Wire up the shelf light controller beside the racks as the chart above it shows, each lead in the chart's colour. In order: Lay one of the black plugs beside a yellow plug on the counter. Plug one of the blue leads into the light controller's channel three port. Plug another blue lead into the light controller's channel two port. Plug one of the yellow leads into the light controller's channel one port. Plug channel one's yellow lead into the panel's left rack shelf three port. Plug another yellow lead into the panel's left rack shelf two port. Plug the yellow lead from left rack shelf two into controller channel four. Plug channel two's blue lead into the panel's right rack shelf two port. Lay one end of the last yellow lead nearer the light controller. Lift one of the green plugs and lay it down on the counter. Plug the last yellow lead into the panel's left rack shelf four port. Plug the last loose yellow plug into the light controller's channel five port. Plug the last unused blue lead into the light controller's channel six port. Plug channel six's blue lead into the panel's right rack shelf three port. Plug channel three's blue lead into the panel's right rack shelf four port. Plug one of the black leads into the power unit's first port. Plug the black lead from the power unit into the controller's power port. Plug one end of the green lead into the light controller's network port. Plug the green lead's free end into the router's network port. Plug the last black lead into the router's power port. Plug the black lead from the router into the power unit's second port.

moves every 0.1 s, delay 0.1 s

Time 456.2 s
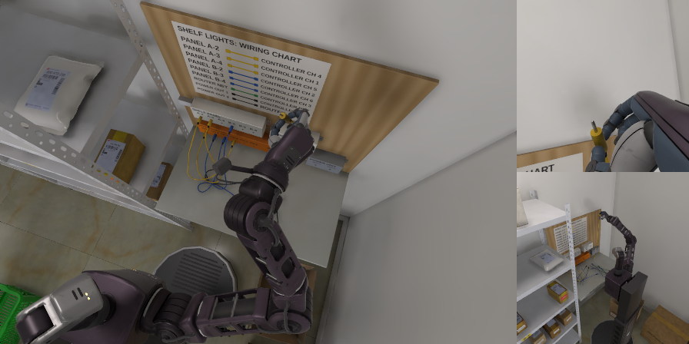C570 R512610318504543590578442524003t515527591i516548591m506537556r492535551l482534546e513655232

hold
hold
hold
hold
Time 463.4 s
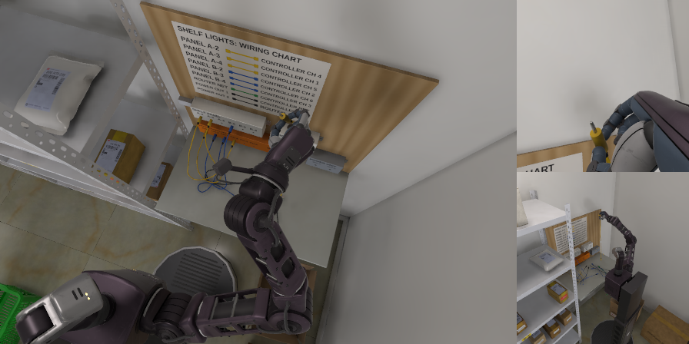C570 R512610318504543590578443524002t514527591i516548591m506537557r492535551l482534546e513655232

hold
hold
hold
hold
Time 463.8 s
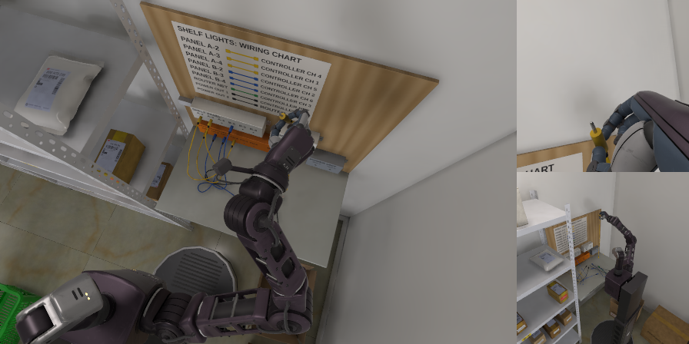C570 R512610318504543590578443524002t514527591i516548591m506537557r492535551l482534546e513655232

hold
hold
hold
hold
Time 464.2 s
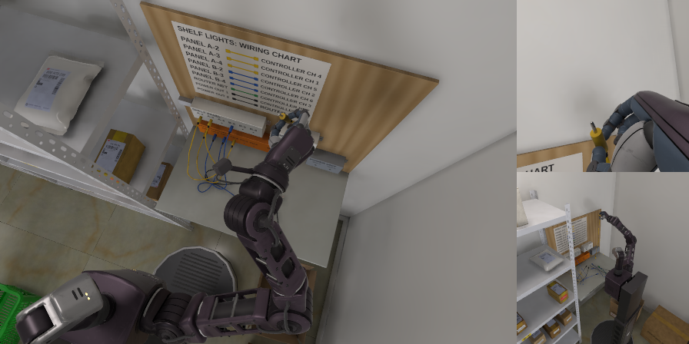C570 R512610318504543590578443524002t514527591i516548591m506537557r492535551l482534546e513655232

hold
hold
hold
hold
